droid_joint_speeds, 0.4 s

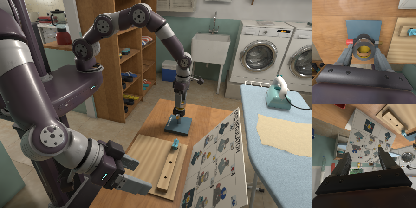R joints 30 14 52 75 74 44 -135, 538 -296 1071, 60 41 -68, -67 72 -15, 76. L joints 10 48 14 78 0 40 160, 529 273 961, 0 0 -100, -17 -99 0, 58. Torso joints 798. Base. Camera 670 -562 1453, -27 81 -52, 95 32 1

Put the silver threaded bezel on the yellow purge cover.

[0.00, 0.00, 0.00, 0.00, 0.00, 0.00, 0.00, 0.19, 0.00, 0.07, 0.03, -0.03, -0.01, -0.09, 0.01, 0.49, 0.000, 0.000, 0.000, 0.000]
